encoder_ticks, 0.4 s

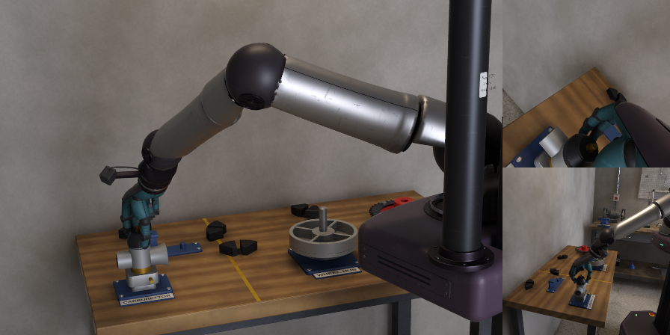R joints -57 69 -47 74 45 24 12, 653 293 933, -1 1 -100, 100 -7 -1, 40, tips 18 20 124, 24 75 125, 6 74 125, -10 43 56, -22 42 51. Torso joints 780. Camera -779 991 1563, 79 -54 -30, -57 -82 -4
1403,2833,1509,2886,2560,2318,2187,40,18,20,124,24,75,125,6,74,125,-10,43,56,-22,42,51,780

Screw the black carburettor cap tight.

1366,3039,1224,2619,2504,2785,2901,25,18,37,120,23,66,124,6,68,124,-10,42,56,-22,42,51,780
